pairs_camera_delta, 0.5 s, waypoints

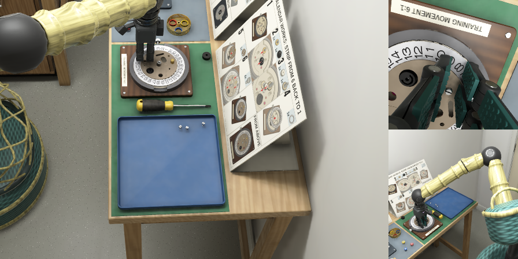R -144 -226 1707, -9 52 85, -3 -85 52, 17. Camera 1396, 7 -53 -85

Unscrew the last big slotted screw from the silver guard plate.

position x=+8 y=-13 z=+7 rotation rx=-4.5 ry=+29.7 rz=+47.9 grip=-1
